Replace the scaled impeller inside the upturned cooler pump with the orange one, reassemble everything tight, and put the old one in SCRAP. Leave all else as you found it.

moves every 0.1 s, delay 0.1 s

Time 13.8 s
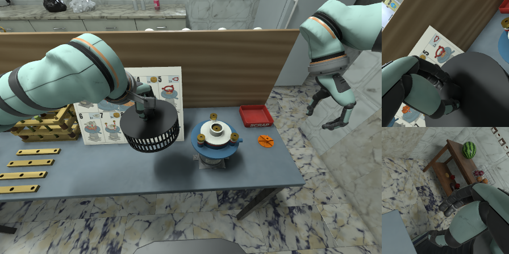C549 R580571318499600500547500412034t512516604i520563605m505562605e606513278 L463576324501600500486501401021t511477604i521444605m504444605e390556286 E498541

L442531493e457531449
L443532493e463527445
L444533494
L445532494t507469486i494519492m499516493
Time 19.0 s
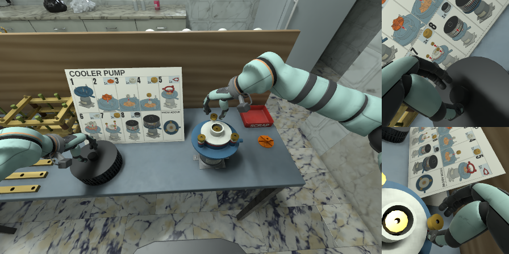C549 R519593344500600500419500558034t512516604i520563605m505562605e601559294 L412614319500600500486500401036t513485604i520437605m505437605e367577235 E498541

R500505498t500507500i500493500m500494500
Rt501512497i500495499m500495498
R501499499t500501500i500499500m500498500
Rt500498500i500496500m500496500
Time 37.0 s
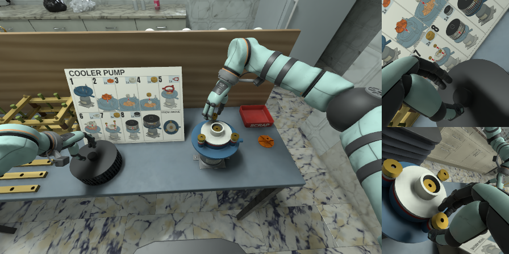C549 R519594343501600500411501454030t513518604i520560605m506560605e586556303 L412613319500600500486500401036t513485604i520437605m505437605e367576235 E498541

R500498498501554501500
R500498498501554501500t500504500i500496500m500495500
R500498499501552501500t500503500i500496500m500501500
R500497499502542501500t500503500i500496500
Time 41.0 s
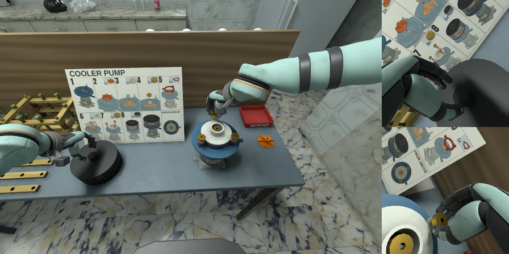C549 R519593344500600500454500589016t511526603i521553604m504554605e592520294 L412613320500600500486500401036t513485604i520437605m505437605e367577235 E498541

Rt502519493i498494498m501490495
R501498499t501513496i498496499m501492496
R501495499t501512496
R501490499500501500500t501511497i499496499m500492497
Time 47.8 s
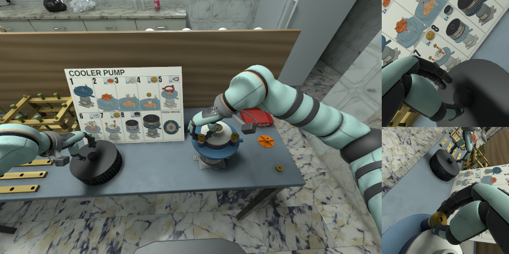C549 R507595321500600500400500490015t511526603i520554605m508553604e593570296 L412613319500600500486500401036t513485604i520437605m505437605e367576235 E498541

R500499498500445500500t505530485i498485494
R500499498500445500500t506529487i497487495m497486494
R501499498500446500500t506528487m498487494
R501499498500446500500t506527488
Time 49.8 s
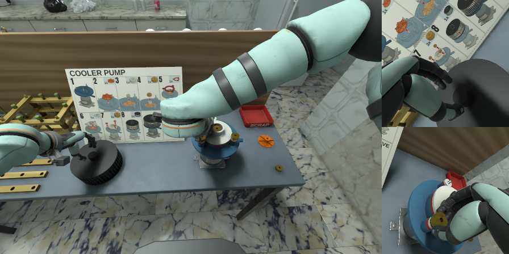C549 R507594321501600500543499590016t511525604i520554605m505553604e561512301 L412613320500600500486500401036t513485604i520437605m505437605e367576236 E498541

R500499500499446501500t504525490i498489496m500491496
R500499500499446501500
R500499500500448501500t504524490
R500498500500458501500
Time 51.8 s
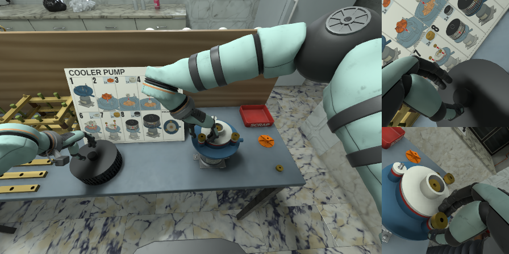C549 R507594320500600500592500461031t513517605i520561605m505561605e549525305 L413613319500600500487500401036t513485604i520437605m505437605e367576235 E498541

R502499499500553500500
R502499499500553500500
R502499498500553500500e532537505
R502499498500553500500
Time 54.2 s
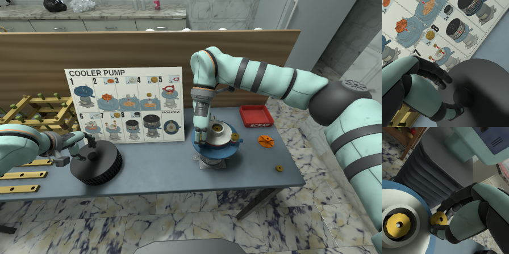C549 R507594321500600500499500400017t514525604i520555605m505553605e567546308 L412613319500600500487500401036t513485604i520437605m505437605e367576235 E498541

R502498498501445500500t502523492i498488497m500492497
R502498498501446499500
R502498499501446499500t501521492i498489497
R502499499500446500500t501518494i499490497m500494498
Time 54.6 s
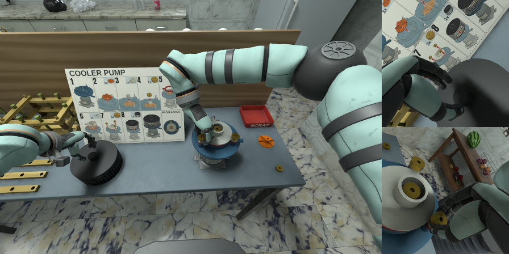C549 R507594321500600500574500432016t513525604i520555605m505553605e552531307 L413613319500600500486500401036t513485604i520437605m505437605e368576235 E498541

R502499499500446500500t500514496i499492498m500495498e486476492
R502498500501446500500t500511497i499494498m500496499
R502499500501446500500
R501499500500446500500t501512496e507482494
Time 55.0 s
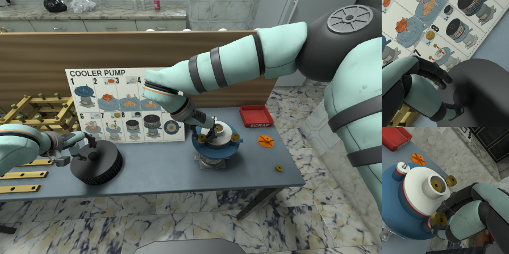C549 R507594321500600500598500520017t512524605i520555605m505553605e549520304 L413613320500600500486500401036t513485604i520437605m505437605e368577236 E498541

R501499500500446500500
R501499500500447500500
R501498500500447500500t502516495i499493498m500494498e528490496
R501498500500447500500t503520494i499491498m500493497
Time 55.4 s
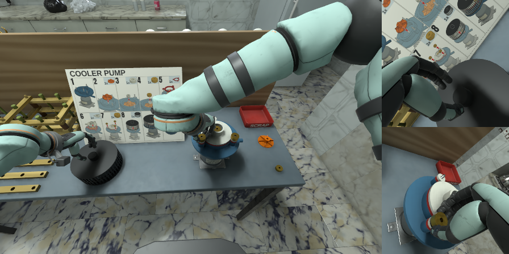C549 R507594321501600500560500580017t512524604i519555605m505553605e557514302 L412613320500600500486500401036t513485604i520437605m505437605e367577236 E498541

R501499500500447501500t503521492i499490497m500492496
R500499500500447501500t503521493
R500498500500447501500t503519493i499491497m500493497
R500498500499449500500t503518494i499492498m500494498
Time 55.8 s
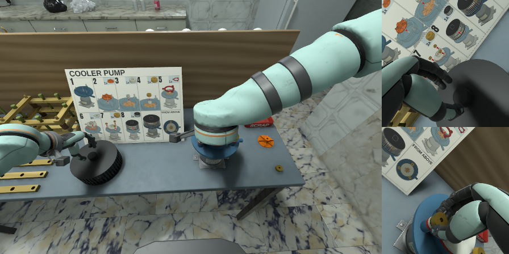C549 R507594321500600500482500598016t512525604i520554605m505553605e576514298 L412613320500600500486500401036t513485604i520437605m505437605e367577236 E498541

R500498499500458500500t503517495
R500498499500472501500t502513496i499494498m500496498
R500499500500495501500t500504499i500498499m500498499
R499499499500519501500t500499500i500500499m500500499
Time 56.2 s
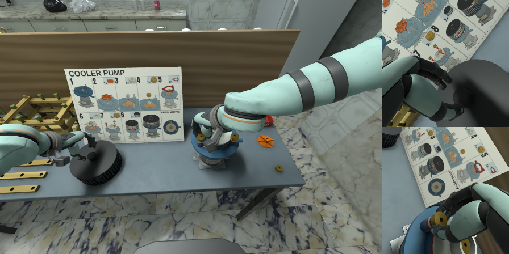C549 R507594321500600501444500583017t513524604i520555605m505553605e586516295 L412613319500600500486500401036t513485604i520437605m505437605e367576235 E498541

R499499499499538500500t500499500i500501500m500501500
R500499499499549500500t501499500i500502500m500502500
R500498499500554500500t501498500i500503500m500502500
R500498500501555500500t501495500i500506500m500506500
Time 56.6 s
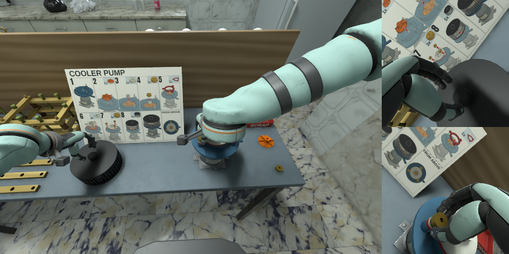C549 R507594321500600499508501600022t512522605i520557605m505556605e571514300 L412613319500600500487500401036t513485604i520437605m505437605e367576235 E498541

R501499499501555499500i500504500
R501498498500556499500
R501498498500556500500
R502499499500555500500
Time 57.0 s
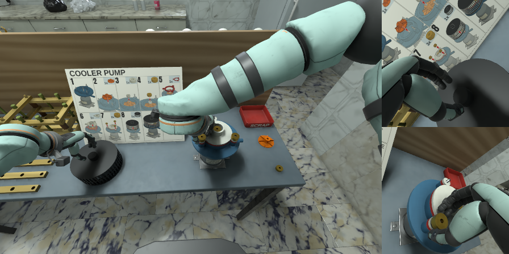C549 R507594321500600500580500560030t512517605i520561605m506560605e554516302 L413613320500600500487500401036t513485604i520437605m505437605e368576236 E498541

R502500499500554500500
R501499499500554500500
R501499498500554499500e495523507
R501499498500553500500
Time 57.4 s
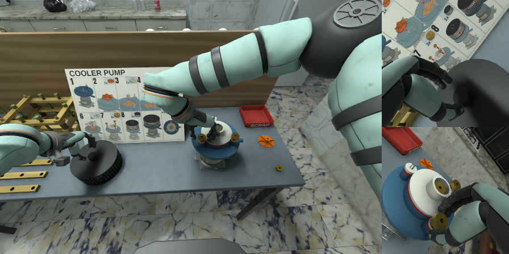C549 R507594321500600500595500470031t512517605i520561605m505561605e548524305 L413613319500600500486500401036t513485604i520437605m505437605e368577235 E498541

R501499499500553500500
R502499499500553500500
R502499499500553500500
R501499499500553500500
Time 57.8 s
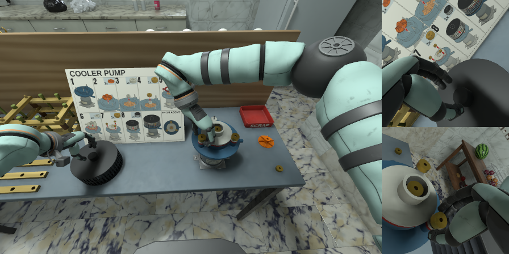C549 R507594321500600500552500414031t512517605i520561605m505561605e556536308 L413614319500600500486500401036t513485604i520437605m505437605e368577235 E498541

R501499499500553500500e536541502
R502499499500553500500t500504500i500498500m500498500
R502499499500554500500t500507500i500496500m500496500
R501499498500554500500
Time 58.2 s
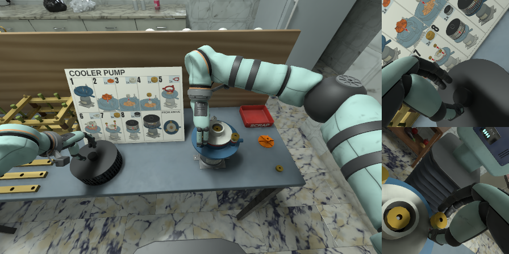C549 R507594321500600500472500404027t512520605i520559605m505559605e572553307 L412613319500600500486500401036t513485604i520437605m505437605e367576235 E498541

R501499498500554500500t500505500i500496500m500496500
R501499499500552501500t501500500i500496501m500496501
R501499499500543501500t501501499i499500500m500501500
R501498498500529500500t502513496i499495498m500496498
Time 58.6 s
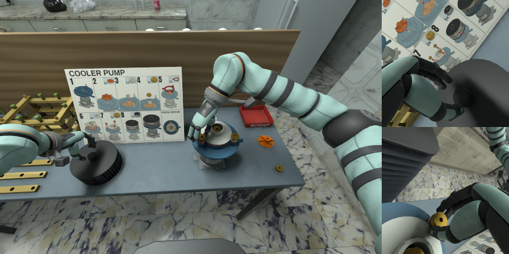C549 R507594321500600500414500449021t512523605i520556606m505556606e587567301 L412613319500600500486500401036t513485604i520437605m505437605e367576235 E498541

R500499499500505500500t503525491i498489496m499490495
R500499499500481500500t503527489i498487496m499488495
R500499499500462500500t503521492i499490497m500492497e476483514
R499498498500450500500t503523491i498488496m500491497
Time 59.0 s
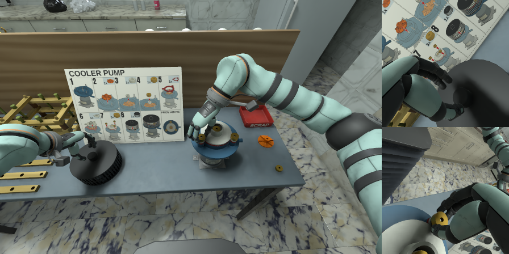C549 R507594321500600500426500433016t513526604i520556605m505554604e583564303 L412613319500600500486500401036t513485604i520437605m505437605e367576235 E498541

R499498498500446500500t502521492m500492497
R500499498500446500500t502525490i498487496m500490496
R500498498501446500500t503527488i498486495m500490495
R500498498501445499500t503528487m500489495
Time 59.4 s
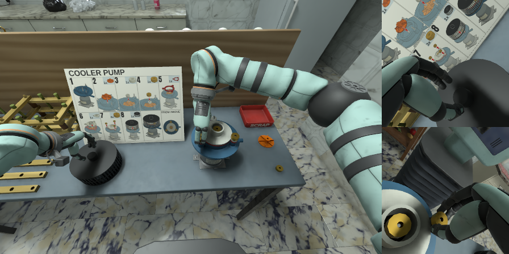C549 R507594321499600500509500400016t513526604i519555605m505554604e567547308 L412613319500600500487500401036t513485604i520437605m505437605e367576235 E498541

R501498498501445499500
R501498498500445499500t502527488m499490496
R502498498500446499500
R502498498501446500500
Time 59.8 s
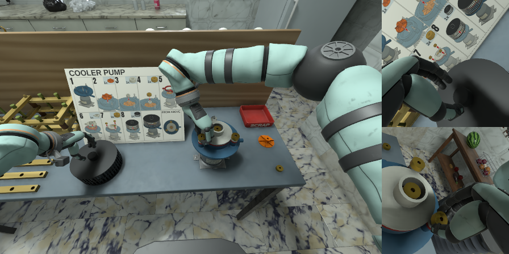C549 R507594321500600500573500432016t513526604i519556605m504554604e552531307 L412613319500600500487500401036t513485604i520437605m505437605e367576235 E498541

R502498498501445500500t501526489
R502498499500445500500t501525489e493479493
R502498499500446499500t501524490i499487496m501491496
R502498499501447500500
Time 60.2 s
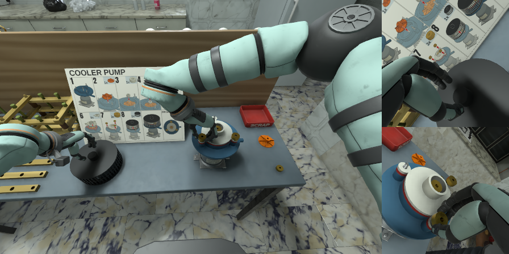C549 R507594321500600500600500509016t512526604i519555605m504554604e549520304 L413613319500600500486500401036t513485604i520437605m505437605e368576235 E498541

R502498499500446500500t502523490
R502498500500446500500
R502498500500447500500t503522491i499489496m499491496e529492497
R502498500500447501500
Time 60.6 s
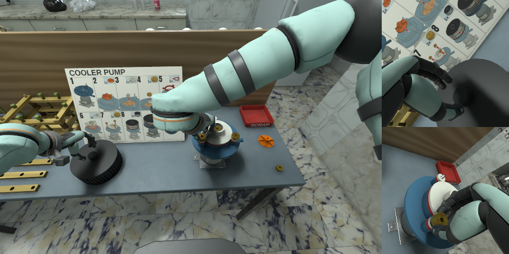C549 R507594321501600500560500580016t511526604i520555605m505554604e558514302 L413613319500600500486500401036t513485604i520437605m505437605e368576236 E498541

R502498500500446501500
R501498500500446500500t503523491i498490497
R501498500500447501500t503524490i498489497
R501498501500449501500t504525489i498488496m500490496
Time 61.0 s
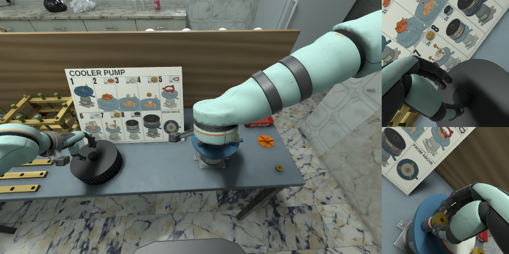C549 R507594320501600500482500598016t511526604i520555605m504554604e577514298 L412613320500600500486500401036t513485604i520437605m505437605e367576236 E498541

R501498501500458501500
R501498501500470501500
R500498501500484501500
R500498500500495501500
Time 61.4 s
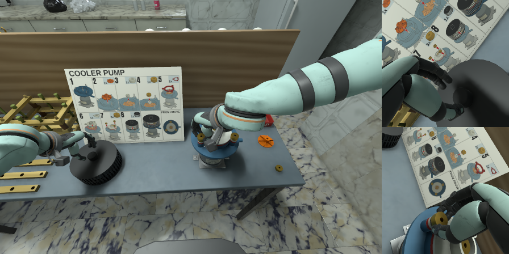C549 R507594321501600500438500579016t512526604i520555605m504554604e588517295 L412613319500600500486500401036t513485604i520437605m505437605e367576235 E498541

hold
hold
R500498500500513501500t501513496i499494498m500495498
R500498500500526500500t500501500i500499500m500499500
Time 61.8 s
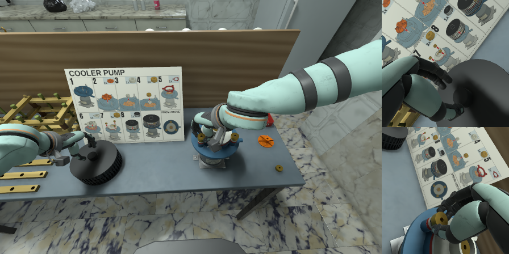C549 R507594320500600501444500583016t512526604i520555605m504554604e587517295 L412613319500600500486500401036t513485604i520437605m505437605e367576235 E498541

R499498500499539500500t500499500i500501500m500501500
R500499500499550501500t501499500i500502500m500502500e456490511
R500499500500554500500t501499500i500503500m500502500
R500498500501555499500t502498500i500503500m500503500
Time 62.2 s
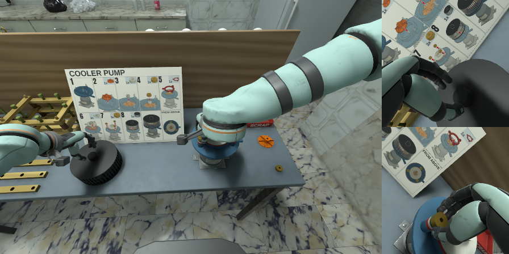C549 R507594321500600499509501600022t510522604i520557605m504556604e570514300 L412613320500600500486500401036t513485604i520437605m505437605e367577236 E498541

R500499499501555500500t502495500i500504500m500504500
R501499499501555500500t502494500m501504500
R502499499500555500500t501496500
R502499499500555500500t500499500m501502501
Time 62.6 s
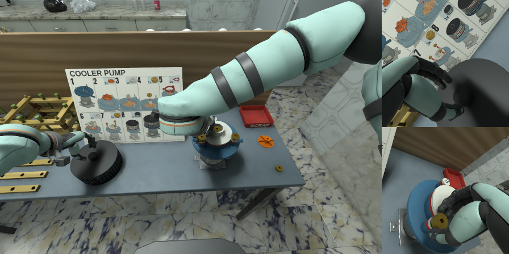C549 R507594321500600500580500560030t513517604i520561605m505559604e554515302 L413614320500600500487500401036t513485604i520437605m505437605e368577236 E498541

R501499499500555500500m500502501e481518506
R501498499500553500500
R501499499500553500500
R501499499500553500500
